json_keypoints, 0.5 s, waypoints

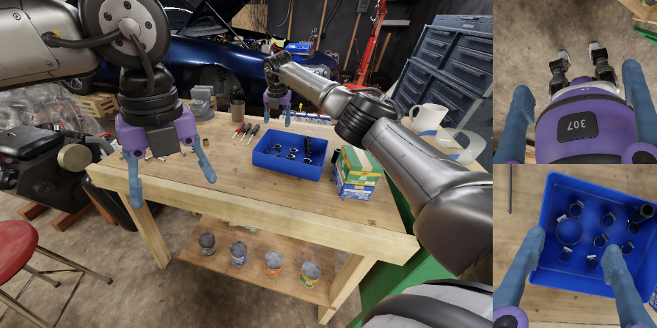R 684 -476 159, 17 -22 -96, -78 -62 0, 67. L 373 -50 270, 0 0 -100, 0 -100 0, 100. Camera 116 -41 491, 70 -37 -61, -47 -88 0
{"right": {"points": [664.2, -449.4, 273.9, 718.4, -448.4, 158.3, 650.4, -502.8, 158.7]}, "left": {"points": [373.3, -50.1, 390.3, 373.3, -110.1, 270.3, 373.2, 9.9, 270.3]}}

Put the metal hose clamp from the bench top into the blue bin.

{"done": true}
